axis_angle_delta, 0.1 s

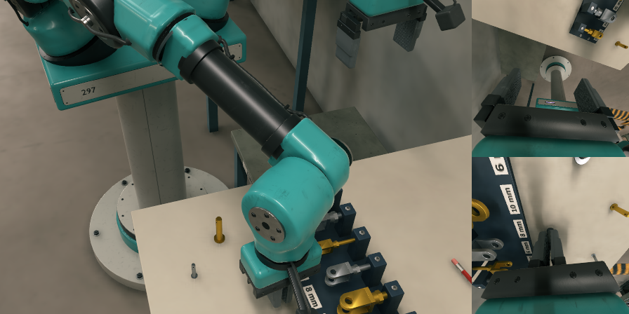R 818 -37 857, 1 0 -100, 0 -100 0, 7. L 634 211 1083, 0 0 -100, 0 -100 0, 94. Camera 1130 -248 1497, -64 30 -71, 42 91 0

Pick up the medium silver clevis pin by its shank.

right position: 0.0 -0.1 0.8; gripper: 0.0
left position: 0.5 -0.5 -0.5; rotation: -1.00 0.05 0.00 2.7; gripper: 5.4
